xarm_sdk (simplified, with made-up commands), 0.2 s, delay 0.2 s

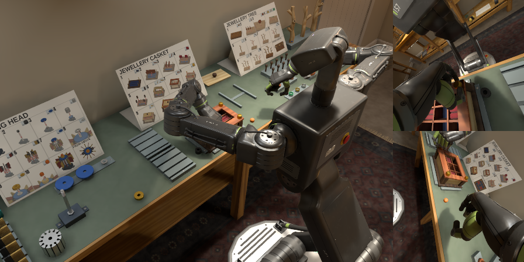R 371 -287 128, 2 0 -100, 66 75 1, 16, tips 17 25 107, 17 69 108, 7 43 74, -10 40 66, -22 39 60. L 418 88 79, 0 1 -100, 97 24 1, 8, tips 18 -31 107, 18 -63 109, 7 -45 63, -10 -43 56, -22 -42 51. Base. Camera -390 886 1125, 56 -50 -67, -67 -74 -1
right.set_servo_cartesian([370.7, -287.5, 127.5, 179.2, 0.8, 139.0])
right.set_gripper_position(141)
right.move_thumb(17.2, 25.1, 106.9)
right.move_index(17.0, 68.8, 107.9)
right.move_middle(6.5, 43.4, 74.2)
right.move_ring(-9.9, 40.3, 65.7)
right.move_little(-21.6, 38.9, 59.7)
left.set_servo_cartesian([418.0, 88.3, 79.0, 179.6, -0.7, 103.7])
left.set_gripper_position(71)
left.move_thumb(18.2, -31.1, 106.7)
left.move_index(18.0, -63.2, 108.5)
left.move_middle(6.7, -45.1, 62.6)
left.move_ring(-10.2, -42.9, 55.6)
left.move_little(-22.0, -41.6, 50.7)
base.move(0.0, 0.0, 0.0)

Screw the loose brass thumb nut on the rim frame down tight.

right.set_servo_cartesian([371.0, -287.1, 127.5, 179.2, 0.9, 139.0])
right.set_gripper_position(143)
right.move_index(16.6, 69.4, 107.6)
right.move_middle(6.5, 43.3, 73.7)
right.move_ring(-10.0, 40.4, 65.4)
right.move_little(-21.4, 38.8, 59.6)
left.set_servo_cartesian([418.8, 89.1, 78.7, 179.2, -1.0, 104.0])
left.set_gripper_position(0)
left.move_thumb(17.4, -36.1, 103.7)
left.move_index(18.9, -56.3, 105.0)
left.move_middle(6.7, -44.3, 63.1)
left.move_ring(-10.6, -42.4, 56.0)
left.move_little(-21.6, -41.5, 50.7)
base.move(-0.1, -0.1, 0.0)
